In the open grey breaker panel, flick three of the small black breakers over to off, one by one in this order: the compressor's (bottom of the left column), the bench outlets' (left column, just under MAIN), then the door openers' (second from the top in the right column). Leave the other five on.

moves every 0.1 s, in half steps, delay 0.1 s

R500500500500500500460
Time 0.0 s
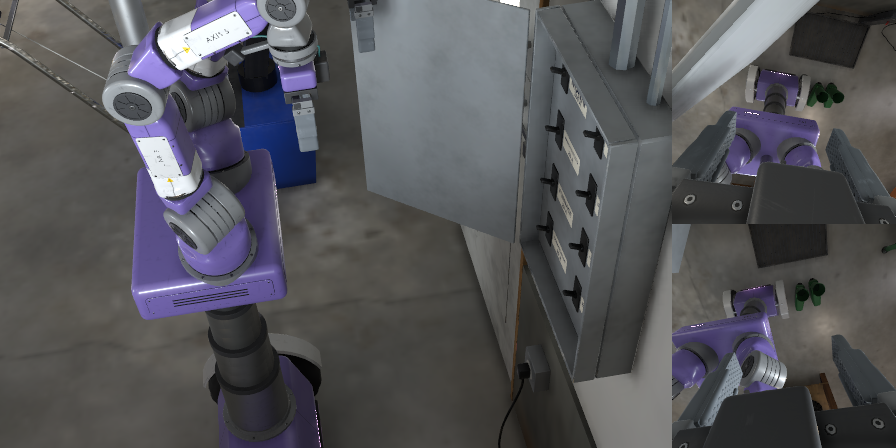C545 R470716520500600500513500401094e407697529 L492723591500600500512500401094e433701617

R511512504504504498460
R527530509510508493460
R547550517516512487500
R561564523522516482460
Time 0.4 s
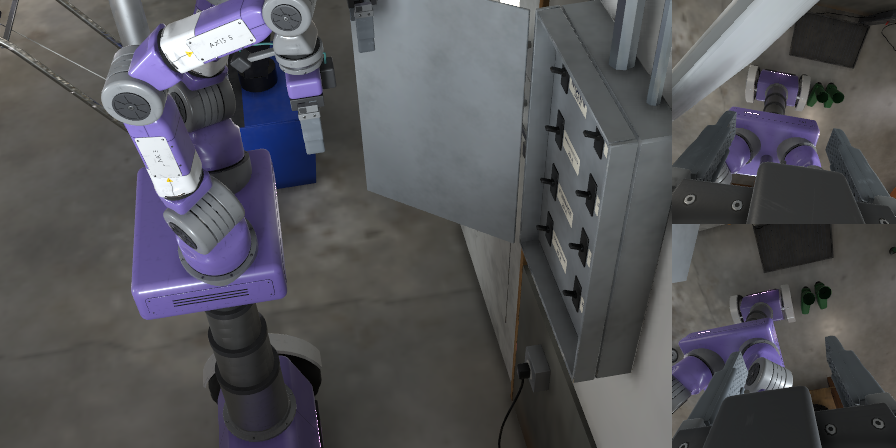C545 R473720521503600505509504400074e406697529 L492723591500600500512500401094e433701617

R568572524526518480460
R571574525527518482460
R571574525527520482460
R572574524527520482460
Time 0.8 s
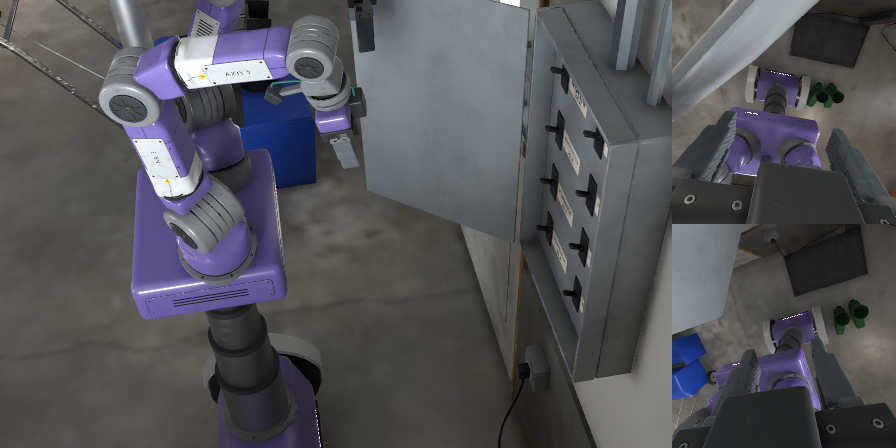C545 R488735527517596521498522402052e406697528 L492723591500600500512500401094e433701617

R572572524527520482460
R572572524530520483470
R571572525530520483500
R572572522528520484500
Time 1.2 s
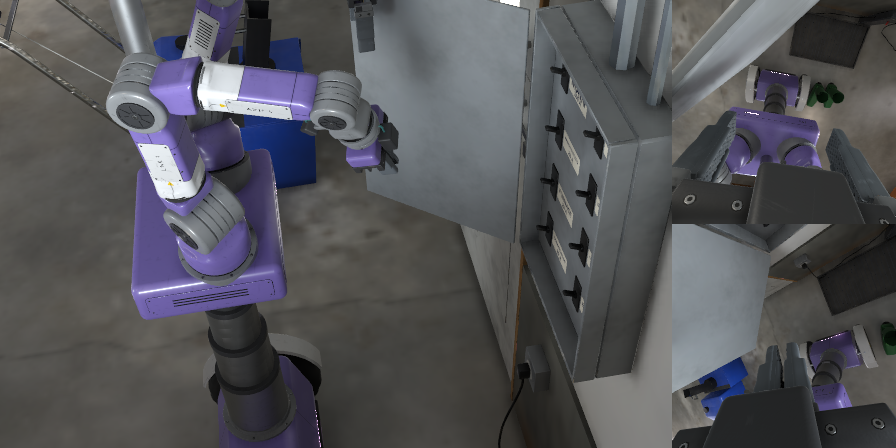C545 R503751532532587537487542410000e410697524 L492723591500600500512500401094e433701617

R572572522528520484500
R572572522528520484500
R570572523529520486500
R572570522530518485500
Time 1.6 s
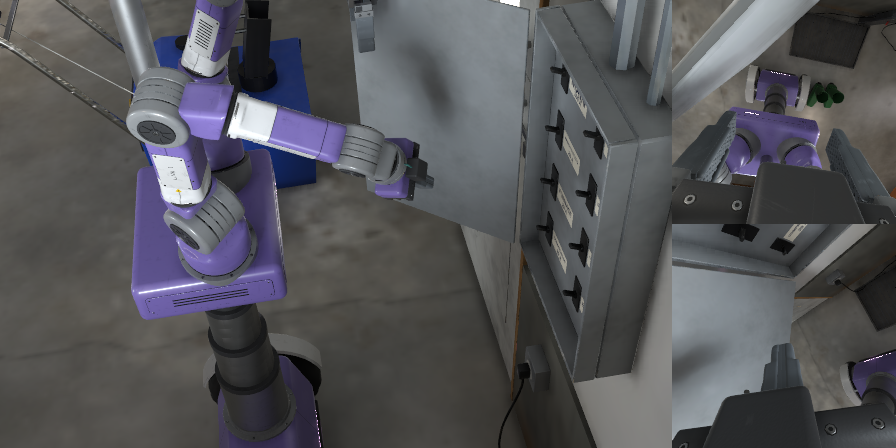C545 R518766537547574547481561423000e418699517 L492723591500600500512500401094e433701617

R572570522531518487500
R571572521530520487500
R571572521530520487500e580552437
R571570521530520487500
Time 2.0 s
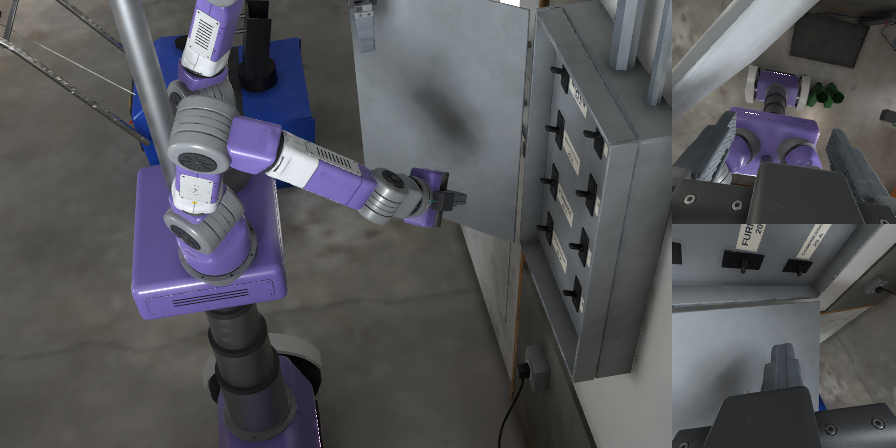C545 R533782542560558555478578442000e433705506 L492723591500600500512500401094e433701617

R569570517530520489500
R567568518529520490500
R569568517530520492500
R570568519531520491500
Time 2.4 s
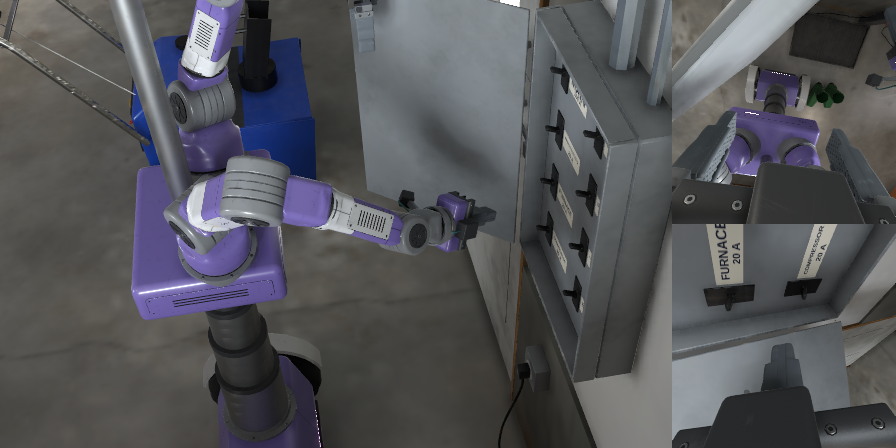C545 R547796546571541556477590464000e451721491 L492723591500600500512500401094e433701617

R564564515527518491500
R555552511521516492500
R537534506515512495500
hold
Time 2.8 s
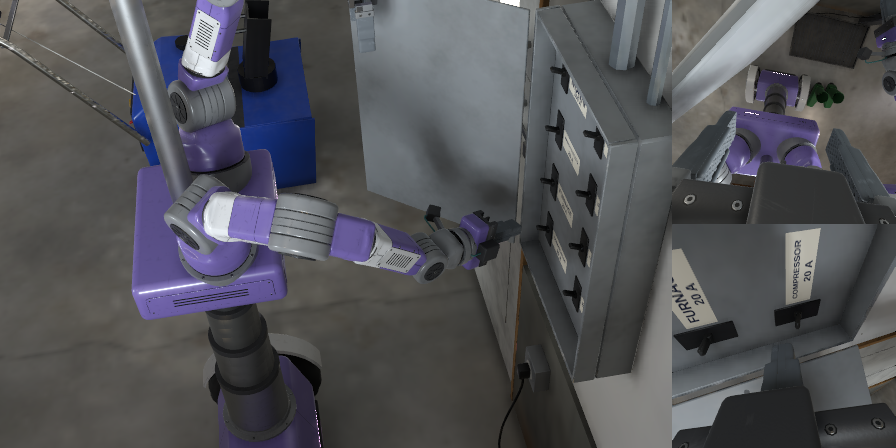C545 R560809549580528554478596484000e466739489 L492723591500600500512500401094e433701617

R504502500
hold
R500500500
R514502511
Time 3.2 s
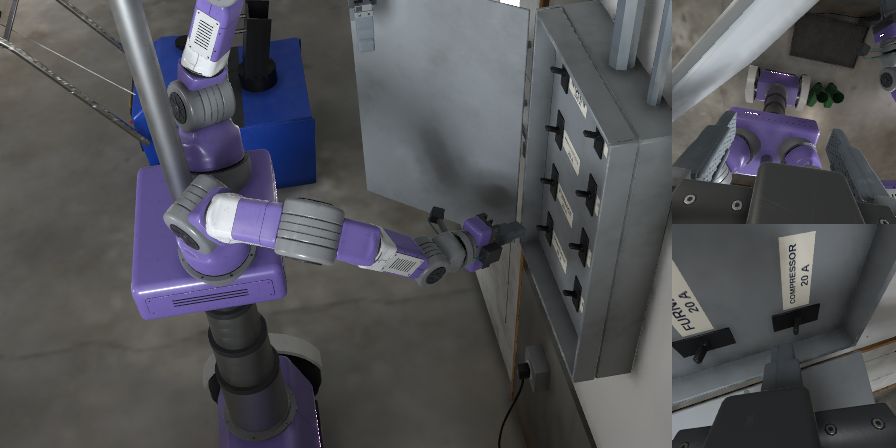C545 R561810549581526553478597486000e469742489 L492723591500600500512500401094e433701617

R542504530
R555510539
R549516531
R532522515e521532507
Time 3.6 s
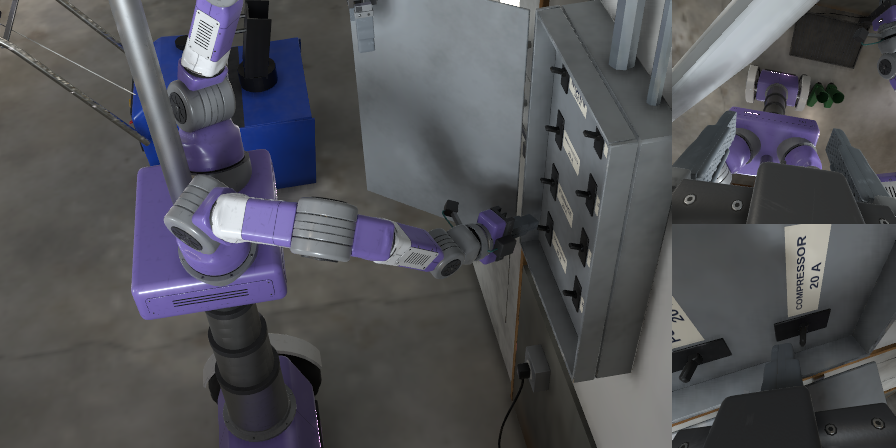C545 R569811555581526553478597486000e474745493 L492723591500600500512500401094e433701617

R515526504
R504526498
R500526500
R494522501
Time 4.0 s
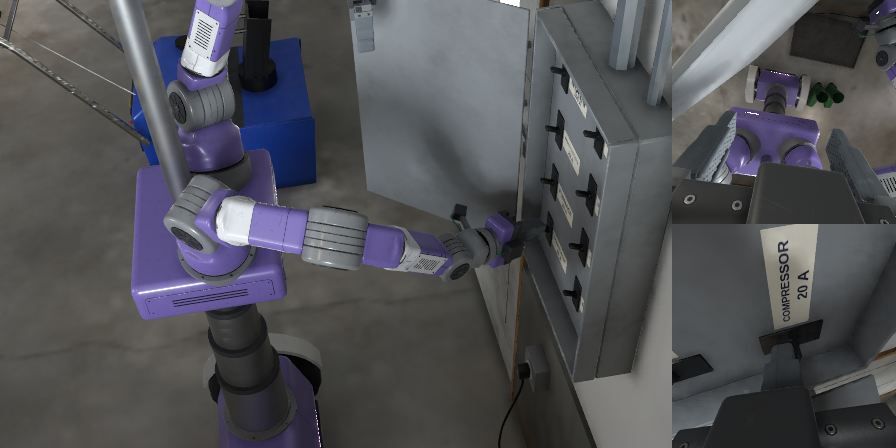C545 R572817556581526553478597486000e478751494 L492722591500600500512500401094e433701617

R483512497
R469494496
R462472495
R464444496
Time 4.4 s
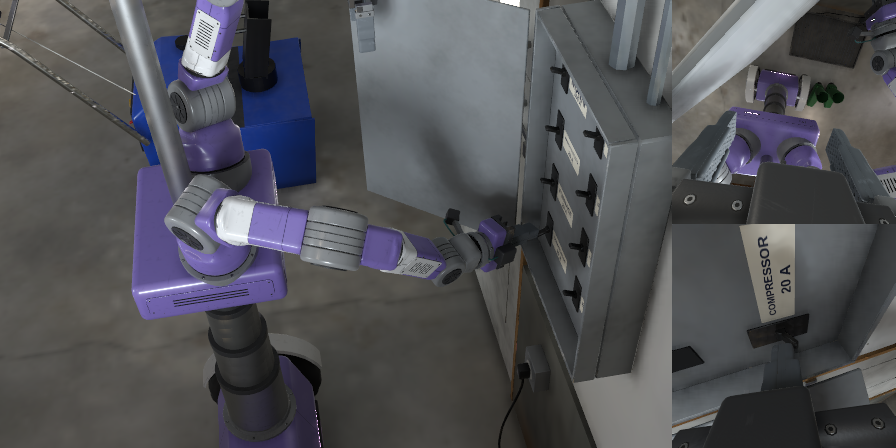C545 R567817555581526553478597486000e477751493 L492723591500600500512500401094e433701617

R474416497e458432496
R485396501e451426500
R493390499
R497386499
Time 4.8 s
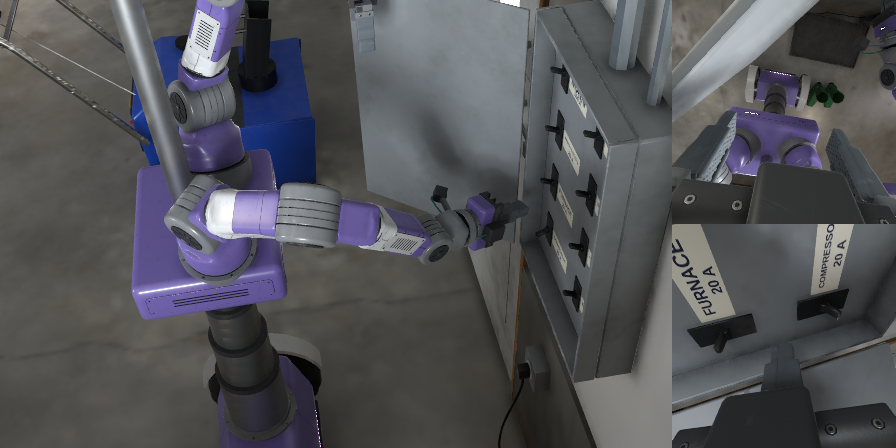C545 R562799555581526553478597485000e469737493 L492723591500600500512500401094e433701617

R500386500
R501386502e449450505
R500386500e453462499
R502390499e457474495
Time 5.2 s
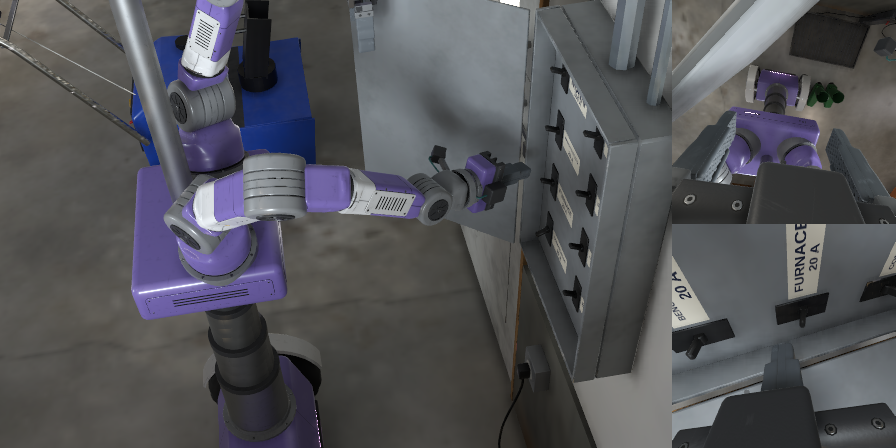C545 R562775555581526553478596485000e458723495 L492723591500600500512500401094e433701617

R504394503e469492482
R511408504
R519424502
R527448500
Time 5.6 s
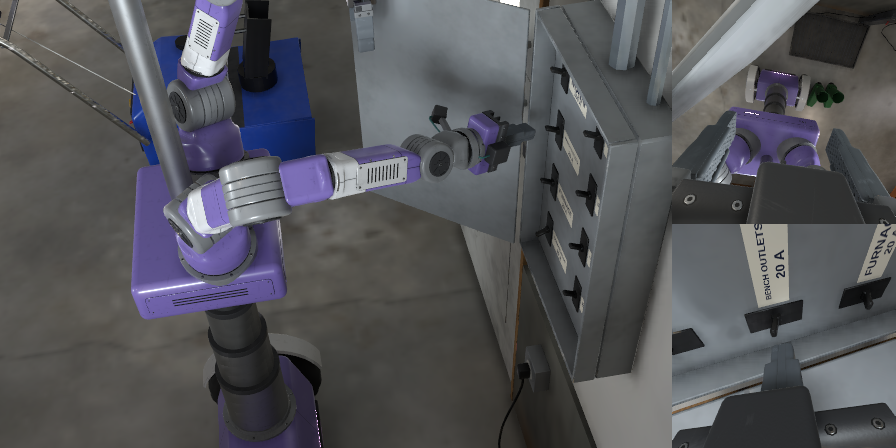C545 R563753555581526553478596485000e451721491 L492722591500600500512500401094e433701617

R532474502e535550480
R531496504
R528510506
R520520504
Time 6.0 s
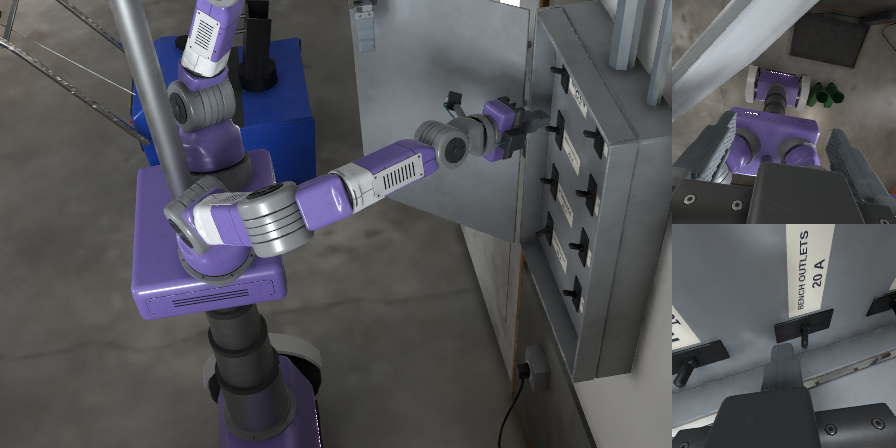C545 R570749556581526553478597486000e457731486 L492723591500600500512500401094e433701617

R512526501
R504528500
R500528500
R493522499
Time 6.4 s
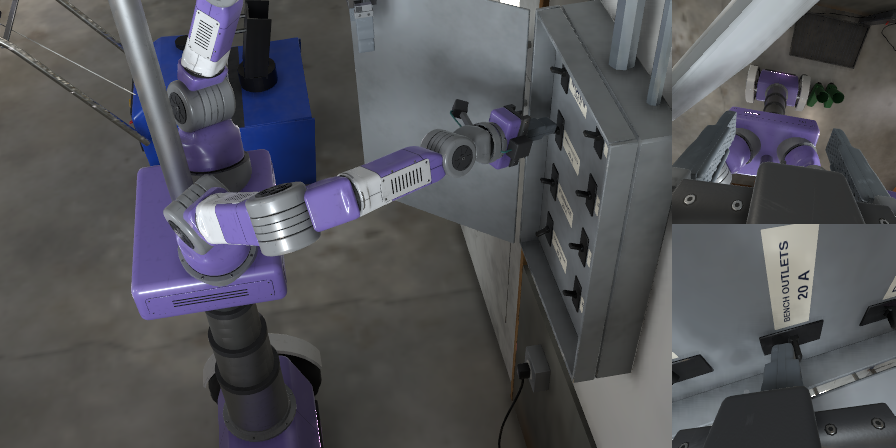C545 R572754556581526553479597486000e460732488 L492723591500600500512500401094e433701617

R483512497
R473500487500502500500
R470490468500504500500
R479484441500508500500
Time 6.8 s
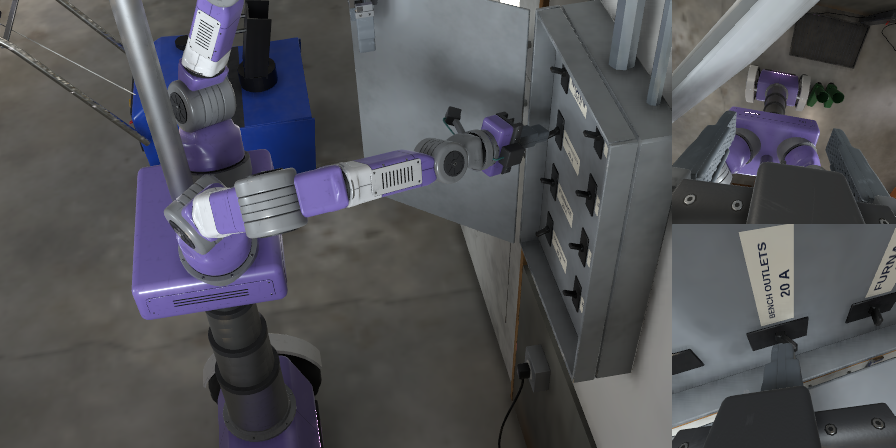C545 R568756554581526552478597486000e456726490 L492723591500600500512500401094e433701617

R495480415500514500500
R509476397500518500500
R518474393500518500500
R526478395500518500500e493544463
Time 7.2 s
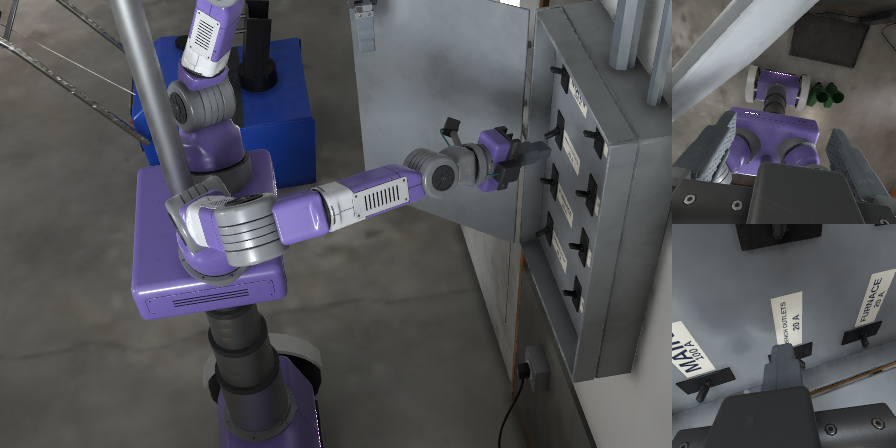C545 R567751535586526543477597488000e449730481 L492723591500600500512500401094e433701617

R534486402500518500500e502530481
R537496421500514500500e511524490
R536506446500510500500e520526495
R530516471e520520499
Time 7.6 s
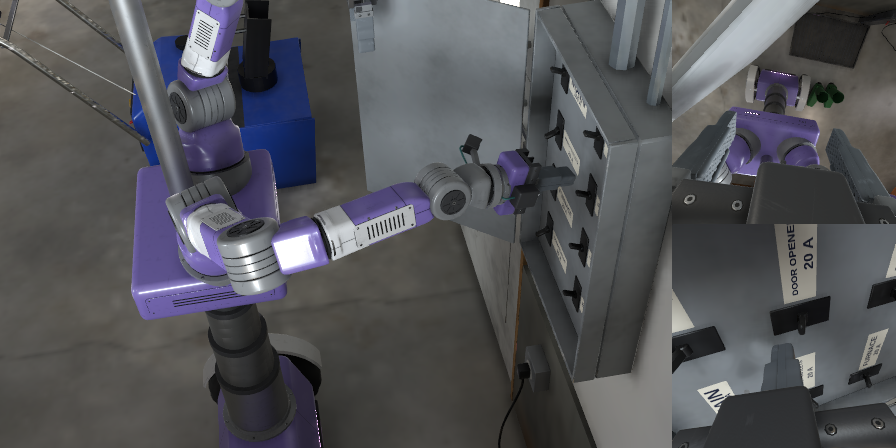C545 R574749517590526534475597491000e449739475 L492723591500600500512500401094e433701617

R521528487e514514502
R509528496e507506501
R501526497e499502498
R492522497e492494497
